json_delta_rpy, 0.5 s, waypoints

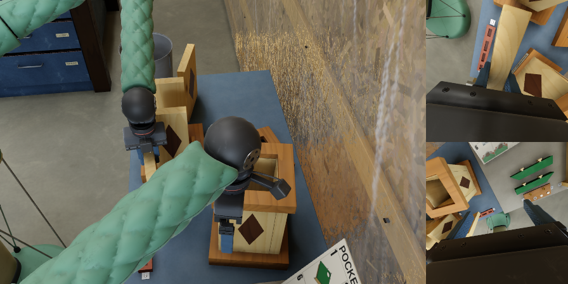R 871 -173 511, 0 0 -100, 0 -100 0, 110. L 614 135 296, 0 0 -100, 95 32 0, 30. Camera 901 -590 1175, -10 67 -73, 99 12 -2

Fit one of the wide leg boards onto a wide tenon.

{"right": {"position": {"x": -0.5, "y": 1.1, "z": 0.6}, "rotation": {"roll": -0.1, "pitch": 0.0, "yaw": 0.0}}, "left": {"position": {"x": -85.7, "y": 141.1, "z": 39.5}, "rotation": {"roll": 0.1, "pitch": 0.1, "yaw": -1.9}, "grip": 0.00}}
